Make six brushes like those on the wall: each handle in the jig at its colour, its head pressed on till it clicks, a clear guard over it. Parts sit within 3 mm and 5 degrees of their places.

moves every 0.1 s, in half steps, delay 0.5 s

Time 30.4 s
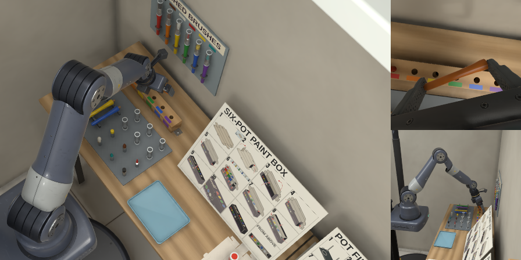C563 R504852464527592528590486459104e461739394

R438506483488466498500
R439508485488466498500
R442510489487464499500
R446514490487466499500
R449516493486466497500
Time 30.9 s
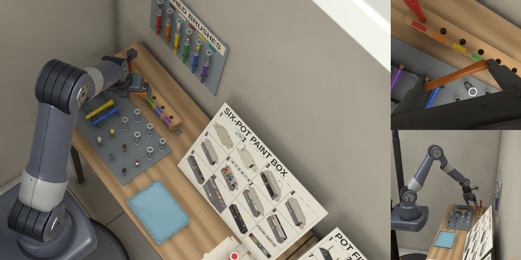C563 R485853458521595524598481493104e453735391

R452516497486466497500
R457518501487466499500
R463520501489468500500
R467520502490470498500
R478514502493478497500
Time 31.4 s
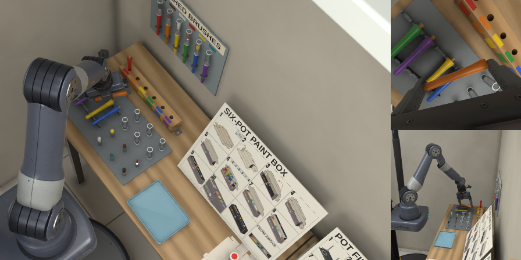C563 R469856455515597519594480528104e447734392

R487508501496486499500
R494502500
hold
hold
hold
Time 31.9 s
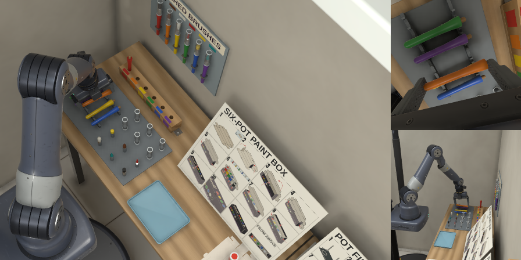C563 R457862455512599511580483558104e442737397

R501508498
R501520498499500502500
R501528496
R501530496
R499524497
R499516497500500500510
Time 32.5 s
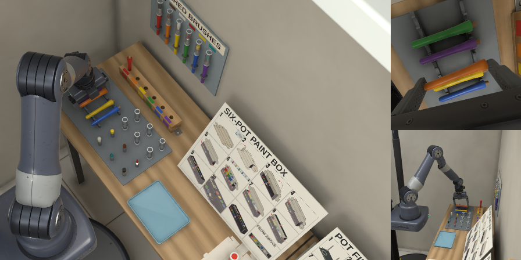C563 R455863456512599510576484563104e442738398

hold
hold
R501498498
R501496498
R501484498
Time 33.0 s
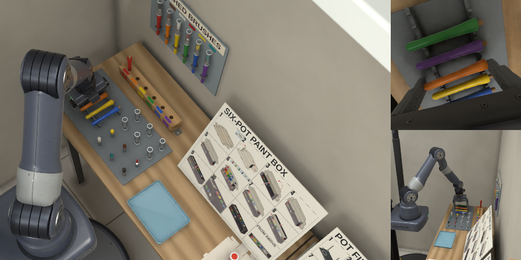C563 R455870456512599510576485563104e442742403

R501470498
R503454499497506501500
R503448499495516502460
R504460500490524503460
R506482500488530504460
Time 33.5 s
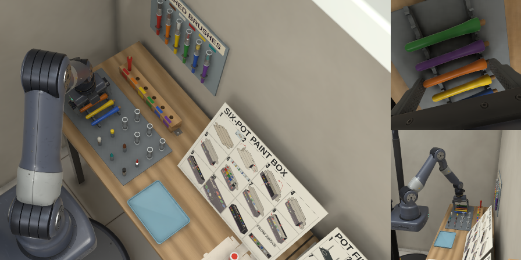C563 R455870456512599510576485563110e442742403

R507496503487536506460
R508500501487536506460
R508502501487534506460
R506502500488534504460
R506502500488534504460
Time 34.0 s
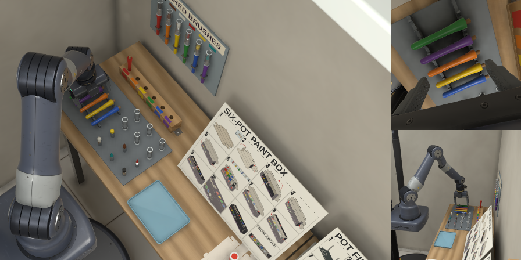C563 R456860456511599503584489552093e442738398

R506502502487534506500
R506502502487534506500
R506502502488536504500
R504502501490536505500
R504502501489534506500
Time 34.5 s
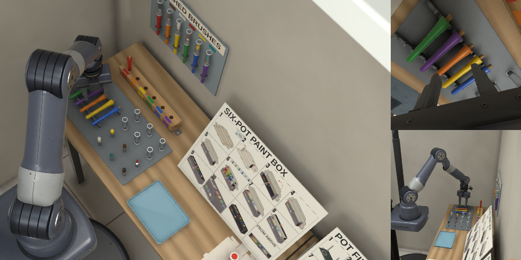C563 R458860457505599488598498522048e445742403

R505502504487534506500
R505502504488534504500
R506502502488534504500
R504500501487534506500
R503500503487534506500
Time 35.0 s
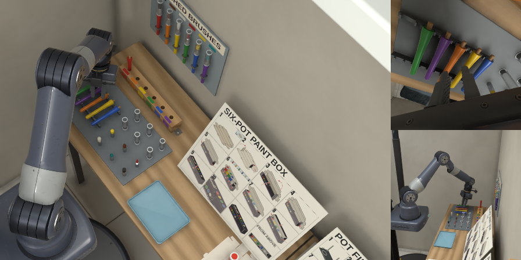C563 R459861458494597477599504488022e449748409

R505500504487536506500
R503502503488534504500
R503502503488534504500
R503502503490532505500
R503500503492528505500
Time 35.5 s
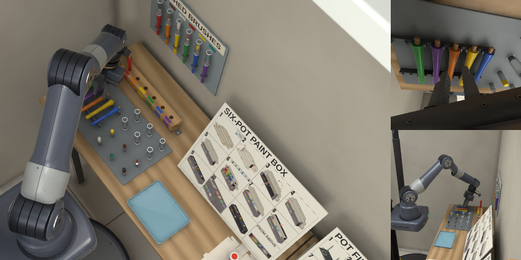C563 R460862459480593469590505456022e453755413

R502500501492520503500
R502500501495514502500
hold
R501498498500502500500
hold
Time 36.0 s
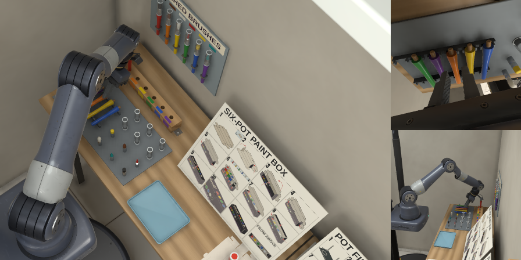C563 R461863461466588467571502430022e459760415

hold
R494508493
R488522487
R483534483
R481538482
R484530485
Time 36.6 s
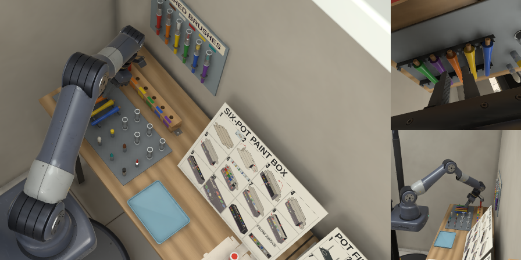C563 R462863462462587468564500423022e461762416

R491518490
R496508494
hold
hold
R501498498500500500478
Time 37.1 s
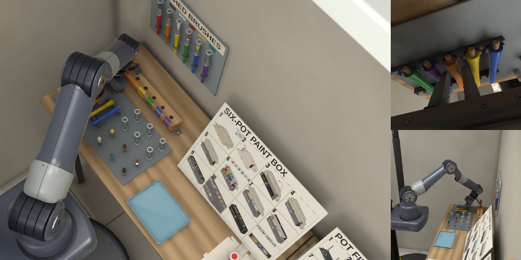C563 R458871459462586467564500424022e460764417

hold
hold
hold
R501496498
R501486498
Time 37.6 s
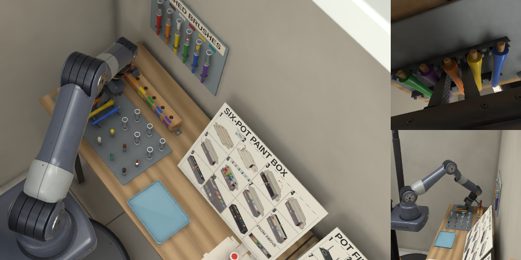C563 R457873458462587468564500424022e459764418

R501470498503500499500
R506452502505502493500
R512440507509502486500
R519444512515502478500
R523460513519504473500
R524470516522504472500
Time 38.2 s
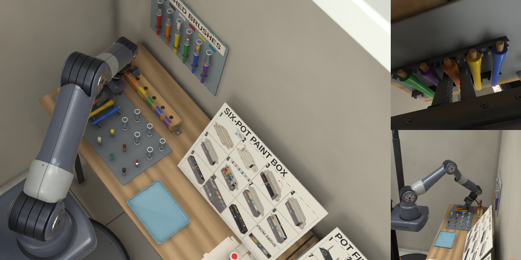C563 R457872458462586468564500424014e459764417

R524474516522504472500
R526478516520504471500
R527480514520504471500
R527482514520504471500
R527482514522504472500
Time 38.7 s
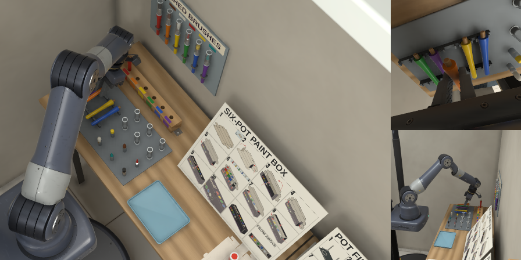C563 R461859461475594478563498422014e455751410

R528482517522504470500
R526482516520504469500
R527482514520504471500
R528480515522504472500
R528480515522504470500
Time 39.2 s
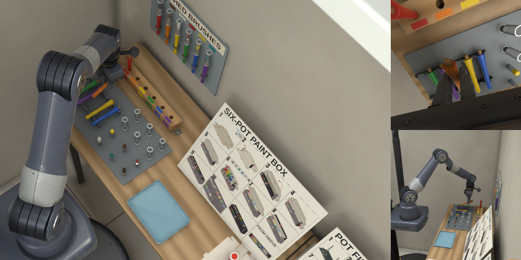C563 R468853466501600497559497419014e450743403

R527480514520504469500
R525478514520504471500
R527478514522504472500
R525480512520504471500
R521480512518504475500
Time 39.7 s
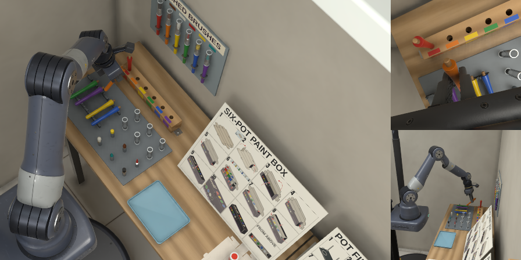C563 R475849471529594516555498417014e446738398

R516484508513502483500
R511488504509500488500
hold
hold
hold
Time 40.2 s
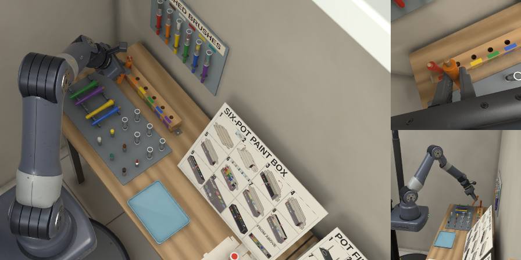C563 R482844475553579531552499415014e442737398

R506500500503502497500
R512502502506502490500
R520506510510500480500
R527510514514500475500
R527516514516500476500
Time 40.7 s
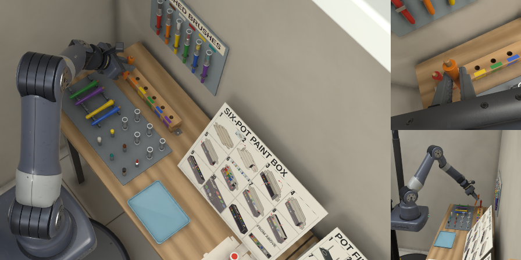C563 R484842477560571536552500414014e442738398

R524520511514498480500
R513522505509498488500
R506524500504500495500
R501522498
R500522500
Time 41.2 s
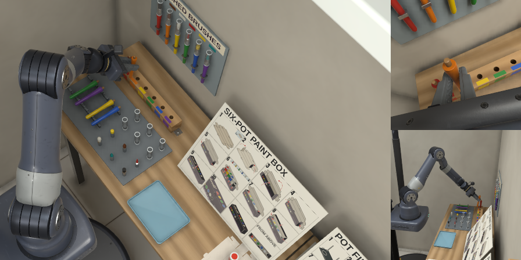C563 R488843479569560540551499414014e442742403

R501526498
R501534498
R499532497
R499526497
R500514496
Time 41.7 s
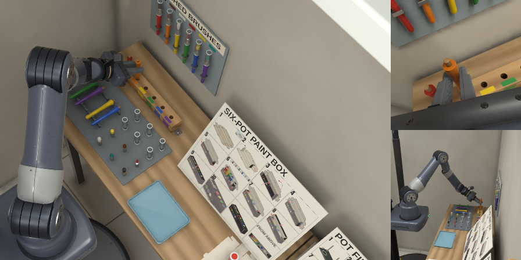C563 R492850481574550544551500414014e443749410

R501504496
hold
hold
R501498498500500500510
R499498497500500500508
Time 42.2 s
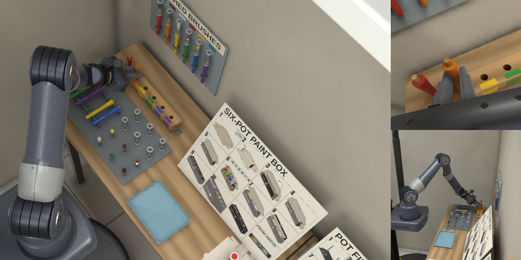C563 R491858481574551544551500414014e443754414

hold
hold
R499496497
R490490492
R480486486499500502500
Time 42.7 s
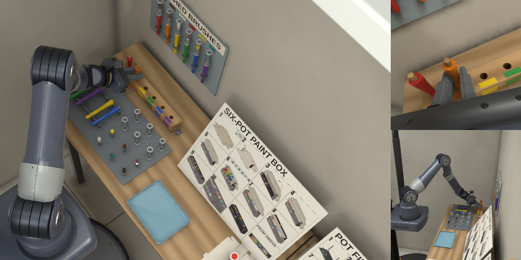C563 R492859481574551544551500414020e443755415

R468484477495500509500
R462486470489498517500
R468492471483498523500
R478504474478498528500
R483510478477498532500
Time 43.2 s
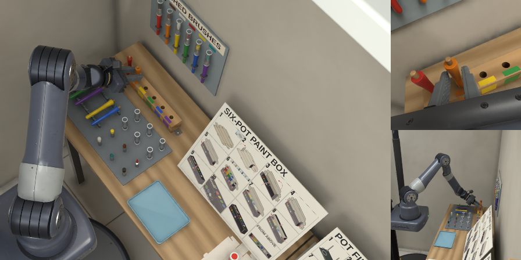C563 R490858480574551544551500414022e442754414

R484508481477496532500
R484508481477496532500
R483510478477496532500
R484510479477496532500
R484508481477496532500
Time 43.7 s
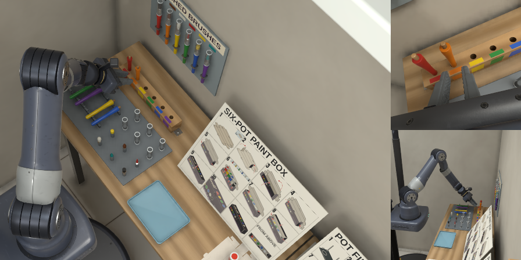C563 R482857473561570536553498415022e441745407

R484508481479498533500
R482508480479498533500
R484508479477496532500
R484506481477494532500
R484506481479496533500
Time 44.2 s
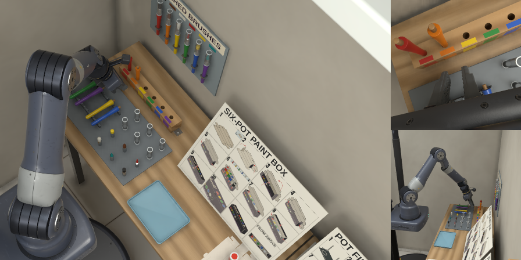C563 R478859468537591521556496417022e445741402

R484504479479498533500
R484504479477496532500
R486504480478496530500
R486504480480496531500
R486502480480498531500
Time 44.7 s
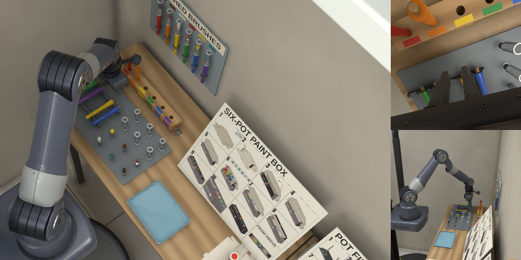C563 R473861464508600501560497420022e451744404

R486500482478498530500
R487500482481498527500
R492500486486498520500
R495500490491498512500
hold
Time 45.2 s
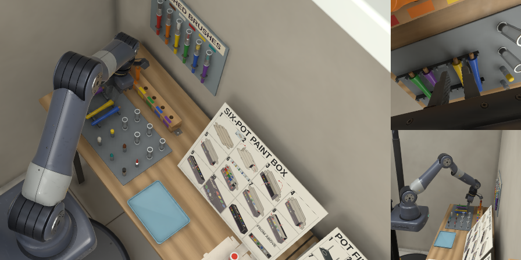C563 R469862459478596481563499422022e458751408

hold
hold
R494508493500500500500
R490522488
R483534483
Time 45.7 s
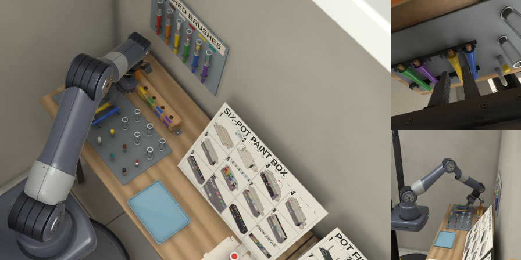C563 R467863456462587468564500423022e463759413

R481540482
R484532485
R491518490
R496506494
hold
hold
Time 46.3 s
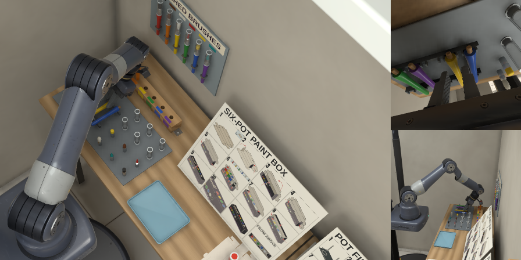C563 R464867454462586468564500423022e463761414

R499498497500500500478
hold
hold
hold
hold
hold
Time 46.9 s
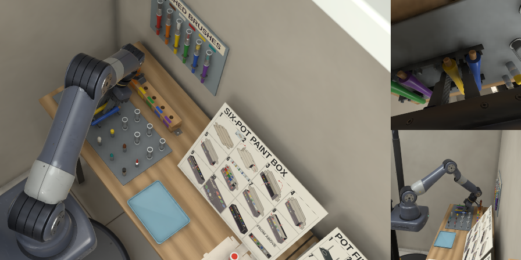C563 R462872452462587468564500423022e463762415

R501492498
R501480498
R504462500503500497500
R510444502508502490500
R517440506513502482500
R522452510517502477500
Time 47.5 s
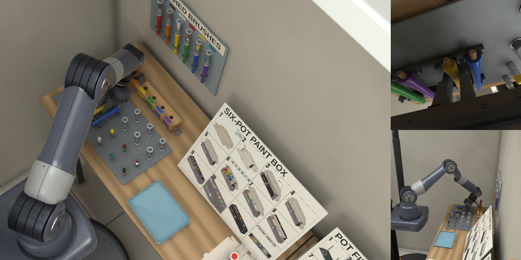C563 R462872452462586468564500423014e463762415

R525464512519504473500
R529472513520504471500
R529478513520504471500
R529480513522504470500
R527482513522504470500
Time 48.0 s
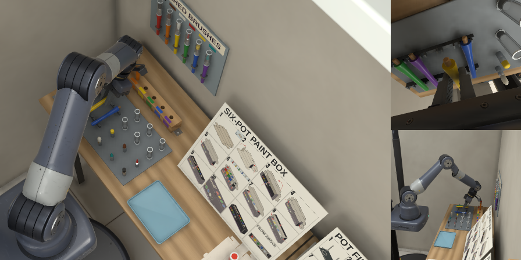C563 R465861454470592475563499423014e460753409

R527482513520504471500
R529484513520504471500
R529482513520504469500
R528482511520504471500
R530480511522504472500
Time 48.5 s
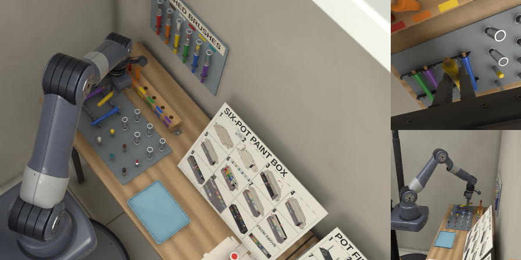C563 R473854458496600494560498420014e455742401

R529480513522504470500
R529480513520504469500
R529480513520504471500
R530478511522504472500
R526478510522504472500
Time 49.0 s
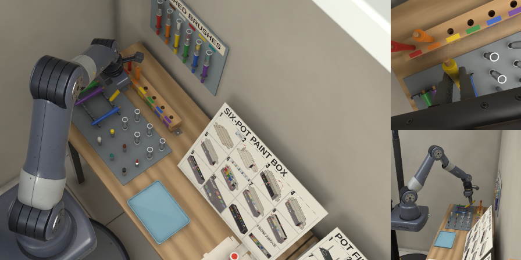C563 R480850462523596512556497417014e450736395

R524478509519504473500
R520482510515504478500
R515488506510502485500
R508492501507500492500
R503496499503500497500
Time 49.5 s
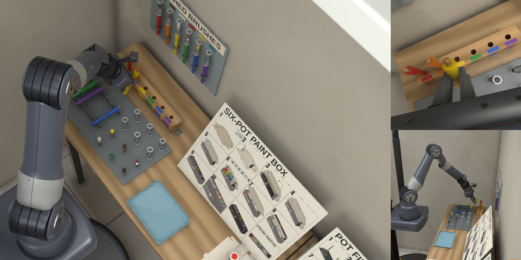C563 R488845466548583529553499415014e447734393

hold
R501498498
hold
R504498500501500498500
R510500502505500493500
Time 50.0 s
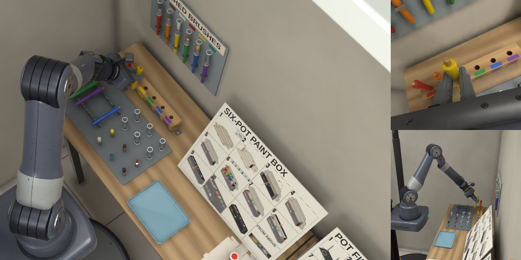C563 R492842468560571536551500414014e445735394

R517506506509502486500
R524510511512502479500
R527514514514500475500
R524520511513498477500
R516524508510498485500
R507524503507500492500
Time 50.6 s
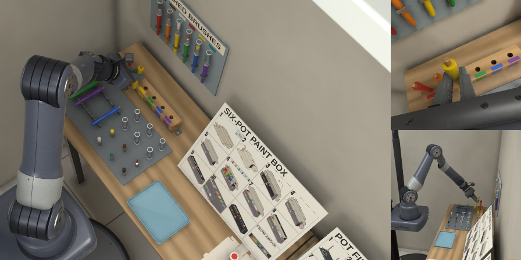C563 R493842468562569537551500414014e445735394

R503522499
R501520498
R501524498
R501532498
R501534498
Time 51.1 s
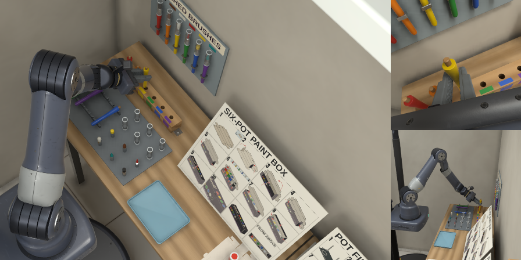C563 R498847472573553543551499414014e447743404

R501528498
R500520496
hold
hold
R501498498
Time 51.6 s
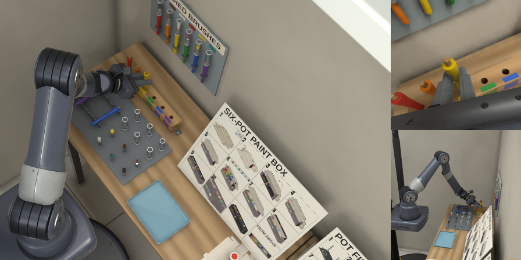C563 R499855472574551544551500414014e448749409

hold
hold
R501498498500500500510
R501498498500500500508
hold
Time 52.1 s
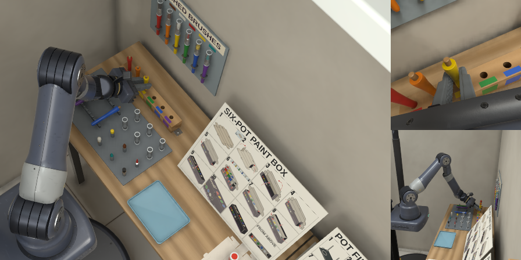C563 R499859472574551544551500414014e448752412

hold
R497498497
R488492491
R478484485499500502500
R462480481495500509500
R450482479490498515500
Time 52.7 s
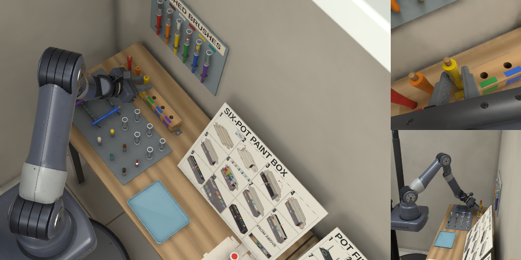C563 R499859472574551544551500414022e448752412

R452492486483498523500
R459502495478498530500
R463508501477498532500
R467510502477496532500
R466510504477496532500
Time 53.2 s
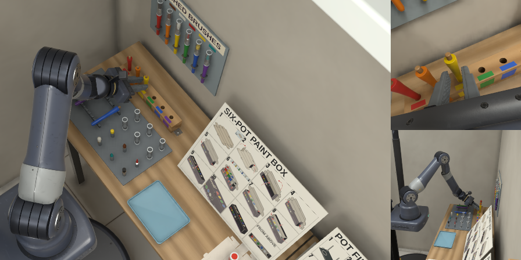C563 R494857470573554543551500414022e445748409

R466510504479496533500
R465510502477496532500
R465510502477496532500
R465510502479496533500
R465510502479496533500
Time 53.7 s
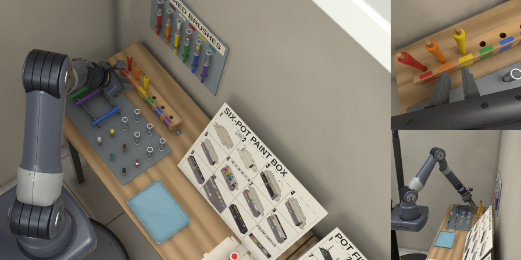C563 R482857469554578532553497416022e443742403

R465508502477496532500
R464506503477496532500
R465504502479496533500
R465504502479498533500
R467504502477498532500
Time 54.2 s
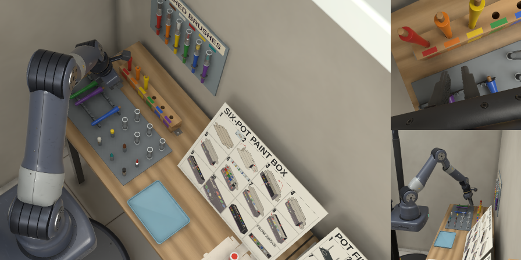C563 R473860470528595516557496418022e446743404

R467504502477496532500
R467502502480496531500
R468502500480496531500
R470500501480496529500
R474500501482498525500
